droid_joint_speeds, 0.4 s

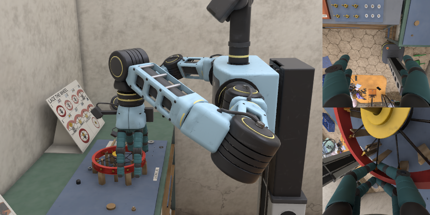R joints 87 51 -113 86 -59 80 -109, 401 -236 87, -47 29 -83, 56 -63 -54, 0, tips 18 -8 131, 19 9 131, -19 6 130, -19 -6 130. L joints 98 88 -71 127 -72 111 -47, 331 340 334, 0 0 -100, 0 -100 0, 112, tips 19 66 131, 19 -66 131, -19 -66 131, -19 66 131. Torso joints 755. Base. Camera 201 1058 683, 8 -95 -30, -100 -8 -2

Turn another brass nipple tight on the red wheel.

[0.00, 0.00, 0.00, 0.00, 0.00, 0.00, 0.00, 0.92, 0.000, -0.014, 0.002, 0.000, 0.019, 0.003, 0.000, 0.018, 0.002, 0.000, -0.018, 0.003, 0.00, 0.00, 0.00, 0.00, 0.00, 0.00, 0.00, 0.00, 0.000, 0.000, 0.000, 0.000, 0.000, 0.000, 0.000, 0.000, 0.000, 0.000, 0.000, 0.000, 0.000, 0.000, 0.000, 0.000]
